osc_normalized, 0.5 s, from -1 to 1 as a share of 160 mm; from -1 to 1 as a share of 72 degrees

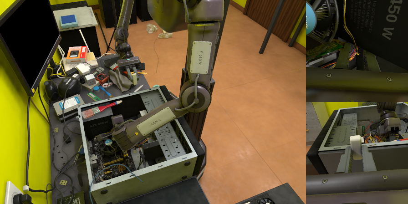R 224 -42 210, 1 98 -21, 100 -1 0, 18. L 360 100 70, -1 -75 -67, -1 -67 75, 24. Base. Camera 424 773 901, -24 -65 -72, -94 34 0

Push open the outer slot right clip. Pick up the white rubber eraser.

[-0.004, 0.001, 0.001, 0.000, 0.000, 0.000, 0.84, -0.001, -0.018, -0.032, 0.000, 0.000, 0.000, 0.56, 0.000, 0.000, 0.000]
